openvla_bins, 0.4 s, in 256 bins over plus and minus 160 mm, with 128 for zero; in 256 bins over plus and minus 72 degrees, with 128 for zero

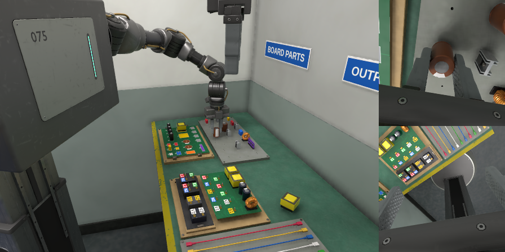R 78 -117 431, 3 91 42, -20 41 -89, 110. L 131 21 1191, 3 91 42, 98 -11 16, 29. Base. Camera 564, -3 -91 -42

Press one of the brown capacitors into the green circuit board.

128 128 128 128 128 128 255 83 130 93 128 128 128 1 128 128 128
